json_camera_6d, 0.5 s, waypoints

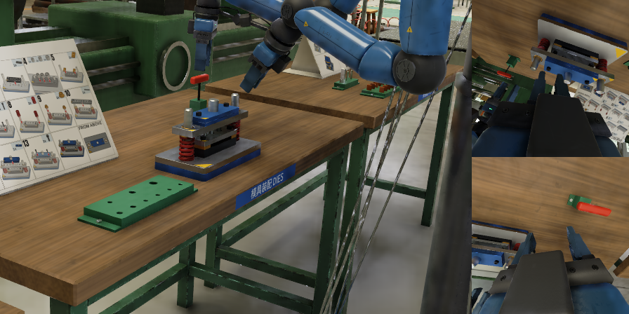R -91 -252 1891, -11 94 32, 11 -30 95, 65. L 34 -173 1645, -45 63 63, -50 41 -76, 22. Base. Camera 529, 7 -95 -30
{"right": {"position": [-0.091, -0.252, 1.891], "rotation": [-0.987, -0.142, 0.074, 0.114, -0.304, 0.946], "gripper": 0.065}, "left": {"position": [0.034, -0.173, 1.645], "rotation": [0.739, 0.661, -0.131, -0.502, 0.410, -0.762], "gripper": 0.022}, "base": [0.000, 0.000, 0.000]}

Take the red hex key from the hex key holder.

{"right": {"position": [-0.091, -0.252, 1.891], "rotation": [-0.987, -0.142, 0.074, 0.115, -0.304, 0.946], "gripper": 0.065}, "left": {"position": [0.058, -0.170, 1.623], "rotation": [0.664, 0.747, 0.023, -0.512, 0.477, -0.715], "gripper": 0.022}, "base": [0.000, 0.000, -0.001]}
